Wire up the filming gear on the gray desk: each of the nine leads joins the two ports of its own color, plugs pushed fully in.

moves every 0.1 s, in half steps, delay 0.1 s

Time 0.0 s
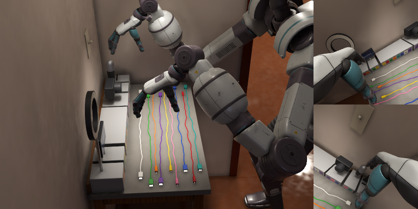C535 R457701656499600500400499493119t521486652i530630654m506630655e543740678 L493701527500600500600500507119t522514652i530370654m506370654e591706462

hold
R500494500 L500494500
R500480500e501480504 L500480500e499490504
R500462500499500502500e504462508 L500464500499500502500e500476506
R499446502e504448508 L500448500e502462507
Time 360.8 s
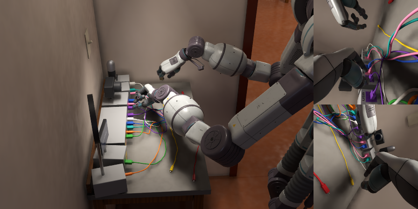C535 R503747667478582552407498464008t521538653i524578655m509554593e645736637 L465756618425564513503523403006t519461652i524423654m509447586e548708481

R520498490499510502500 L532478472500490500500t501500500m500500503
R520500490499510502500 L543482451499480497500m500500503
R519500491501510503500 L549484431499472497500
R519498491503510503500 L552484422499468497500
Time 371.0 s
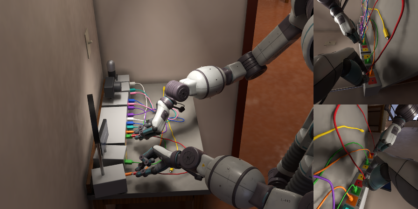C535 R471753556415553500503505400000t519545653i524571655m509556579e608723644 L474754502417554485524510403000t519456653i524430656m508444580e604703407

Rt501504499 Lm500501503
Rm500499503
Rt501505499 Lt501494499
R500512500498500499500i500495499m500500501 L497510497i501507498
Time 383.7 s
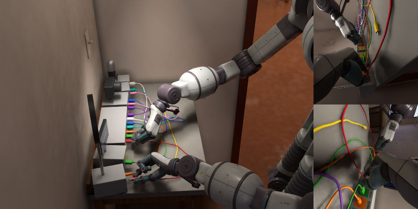C535 R466761556421561499504504400000t523546653i525568655m509554588e600719643 L471761500415551484524511404000t520457653i524429655m509445585e605708410

L488502498i501506498
L488504498
L490504497m500500499
L492504498
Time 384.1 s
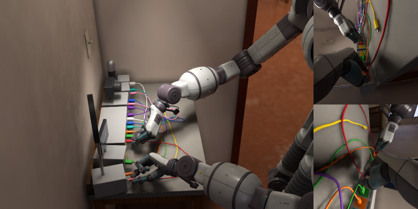C535 R466761556421561499504504400000t523546653i525568655m509554588e600719643 L469761500415550483525511404000t520457653i525430655m509445584e606710412

L492502498
L490502499
hold
L492502498t500493498i501506498m500500499
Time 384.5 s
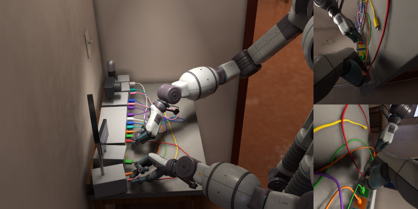C535 R466761556421561499504504400000t523546653i525568655m509554588e600719643 L468761500415550483525510404000t520457653i525430655m509445583e605709412

Lt500492498i501507498m500499498
Lt500491498i501508498m500499497
Lt501490497i501509497
Rt499507498m500500501 Lt501489497i501511497m500500498
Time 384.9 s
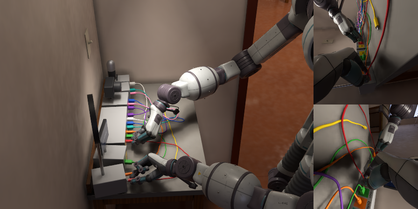C535 R466761556421561499504504400000t523546653i525568655m509554588e600719643 L468761499415550484525511404000t519456653i525430655m509444581e605709412

R482502503
R480502502 Lm500500499
R479502502
R478502504
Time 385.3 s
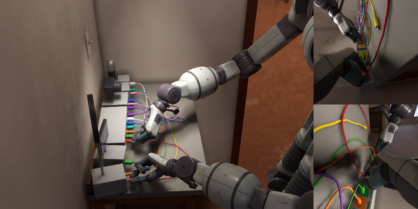C535 R466761556421561499504504400000t523546653i525568655m509554589e600719643 L468761500415550484525511404000t519456653i524431655m509444579e604709412

hold
R478504504
hold
hold
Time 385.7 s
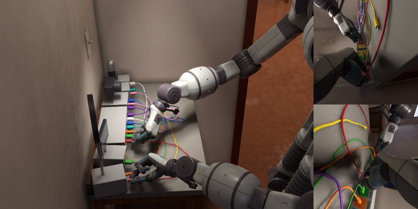C535 R466761556421561499504504400000t523546653i525568655m509554589e600719643 L468761499415550484525511404000t519456653i524431655m509444579e604709412

Lt501494498i501505498
Lt501500500i500501500
Lt500501500i500499500
hold
Lt500502500i499497500m500500502
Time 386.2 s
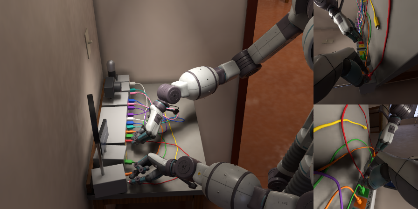C535 R466761556421561499504504400000t523546653i525568655m509554589e600719643 L468761499415550483525510404000t519457653i524430655m509444579e604709412

Lt501504500i499493500m500499505
Lt502503500i499494500m500500506
Lt502501500m500501509
Li500499500
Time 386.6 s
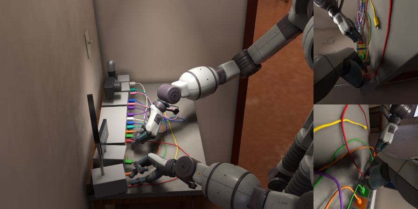C535 R466761556421561499504504400000t523546653i525568655m509554589e600719643 L468761499415550483525510404005t520460653i524425655m509445586e604709412

L496504501m500501505
L497504501
L502506501501500498500
L508506500501500496500i500499500m500500501
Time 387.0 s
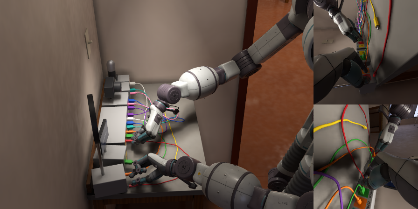C535 R466761556421561499504504400000t523546653i525568655m509554589e600719643 L468761499415550483525511404004t521460653i524425655m509446591e604709412

L510506501502502494500
L512506502502502492500
L510506501502502492500m500500501
L508506502
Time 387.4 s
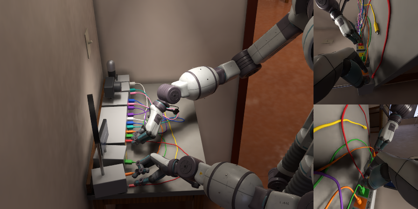C535 R466761556421561499504504400000t523546653i525568655m509554589e600719643 L472762500417554485525511404005t521460653i524424655m509446592e604707409

L501504503501502498500
L497504501
hold
hold
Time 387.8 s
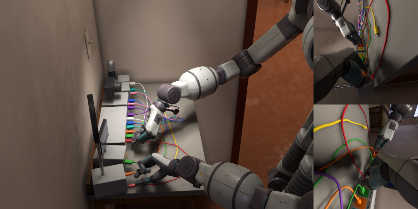C535 R466761556421561499504504400000t523546653i525568655m509554589e600719643 L473762500418555486524511403005t521460653i524424655m509446593e604706409

hold
hold
hold
L494504500
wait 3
R483502501t499506498i501494498 L499510497502502501500
R489502501500500500500t498504499i500498499m500500502 L499518496501506503500
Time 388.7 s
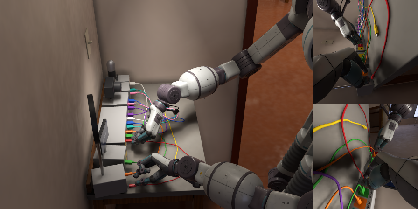C535 R466761556421561499504504400000t523546653i525568655m509554589e600719643 L472762500418555486524511403005t521460653i524424655m509446593e604706409

R494500500t498500500i500502500m500500504 L499522496503508503500
R500500500498500499500t498499500i499503500 L499522496503506503500i500501500
R506500500t498497500i499505500 L501520496505508504500
R513498500t498499499i499503500 L501516496505508504500
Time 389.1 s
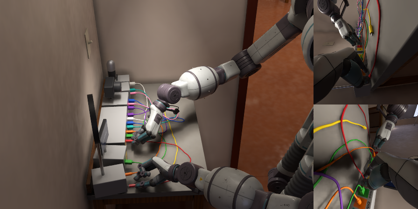C535 R466760556421562499504504400000t523545654i524570655m509554592e601719643 L472766499416553491519513403005t521460653i524424655m509446593e605706409

R517494499t499497499i500504500 L499512496
R521488500t500498500i500501500e518508503 L501510498i500499500
R521480500t501497500i500503500 L500510500t502500500
R519474500 L498510499500500500500t504500501
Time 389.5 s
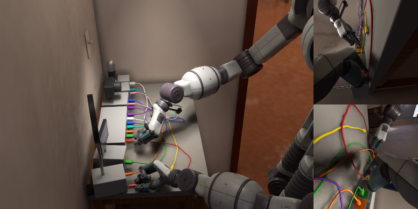C535 R470759556421562499504503400002t521542653i524574655m509554593e603720644 L473768499415552495515516402003t518459653i524425655m509446593e606707409

R509480499t500499500 L498508499t506501501
R503494499 Lt507501501
Lt508501501
Lt509501501
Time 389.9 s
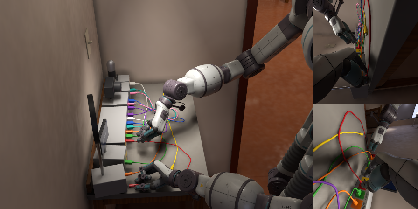C535 R473756556421562499504503400005t521540653i524576655m509554593e605721645 L473769499414551495515516402003t517459653i524424655m509446593e606707410

R497498501 Lt510501501
Lt511502501
R496498501 Lt512502501
R496498501 Lt512502501
Lt513502501
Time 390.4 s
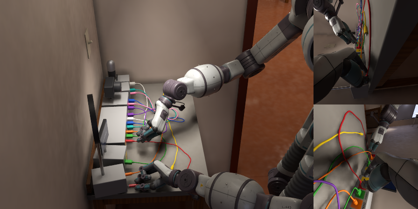C535 R473755556421562499504503400005t521540653i524576655m509554593e605721645 L473768499414551495515515402004t518459653i524424655m509446593e606707409

hold
Lt514502501
hold
L501508498t515501501
L503506499
L503506499t515502501
L504508499503500499500t515502500
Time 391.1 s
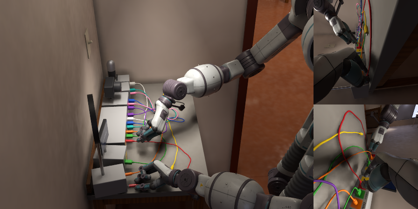C535 R473755556421562499504503400005t521540653i524576655m509554593e605721645 L472768499414551495515515402004t520459653i524424655m509446593e606707409

L504510499t505496500i500504500
L504512499503500497500t502495500i501505500
Lt502495500i501506500
Lt504494500i501506500
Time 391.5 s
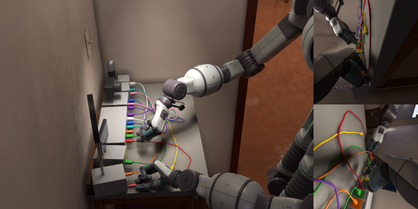C535 R473755556421562499504503400005t521540653i524576655m509554593e605721645 L473768499414551496514516402001t517457653i524427655m509446593e607707409

Lt504494500i501507500
Lt504494500i501507499
Lt504498500i501505499
Lt503495499i501509498m500500499
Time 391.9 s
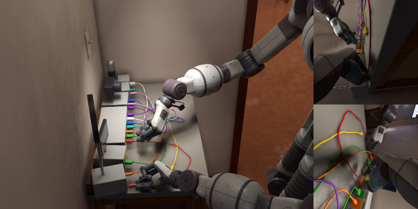C535 R472755556421562499504503400005t521540653i524576655m509554593e605721645 L473768499414551496514517402000t518453653i524431656m509446593e607707409

Lt504491497i502512496m500500496
Lt504489497i502514496
Lt504487497i502513496m500500496
L499506497m500500496
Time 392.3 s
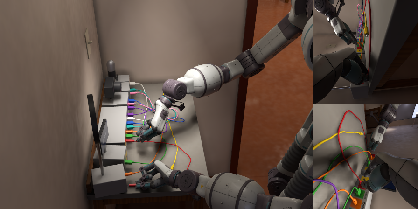C535 R472755556421562499504503400005t521540653i524576655m509554593e605721645 L473768499414551496514517402000t518453653i525434655m509446589e607707409

Lm500500496
hold
Lt504487496i502514495m500500496
L498504499
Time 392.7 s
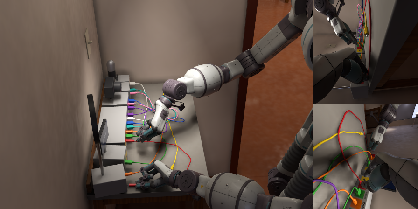C535 R472755556421562499504503400005t521540653i524576655m509554593e605721645 L473768499414552496514517403000t518452654i525434656m509446585e607707409

L496500499500500500500m500500496
L497494501
L501488503m500499497
L503482503498496499500t504489497i502513496
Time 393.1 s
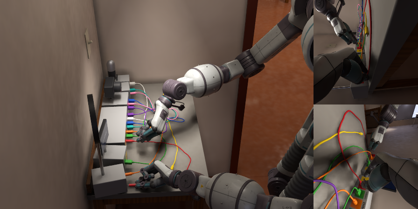C535 R472755556421562499504503400005t521540653i524576655m509554593e605721645 L473768499414552496514517403000t518451654i525433656m509446580e607707409

L506480506495490494500t504492498i502510497m500499500
L510478509494488492500t503493498i501509497m500500502
L508478509493486489500m500500503
L505484506494488492500m500501503
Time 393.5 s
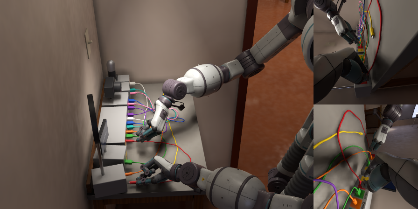C535 R472755556421562499504503400005t521540653i524576655m509554593e605720645 L474764500416554490520514403000t519453654i525435655m509444580e607706408

L501488504t503489498i501507498
L499494502i501506498m500500502
hold
hold
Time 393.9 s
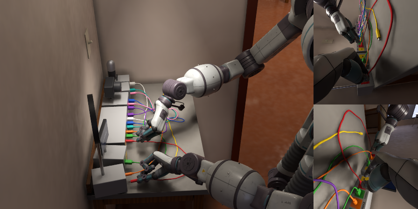C535 R472755556421562499504503400005t521540653i524576655m509554593e605721645 L475761501419556485526511404000t519454655i525436655m509445583e605706408

hold
hold
hold
hold
L504500499
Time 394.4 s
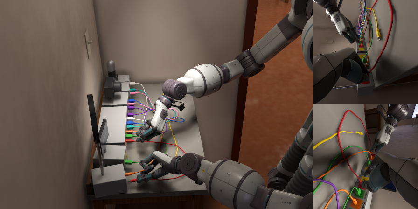C535 R472755556421562499504503400005t521540653i524576655m509554593e605721645 L475761501419556485526511404000t519454655i525437655m509445583e605706408

L506500500
hold
L500500500
hold
hold
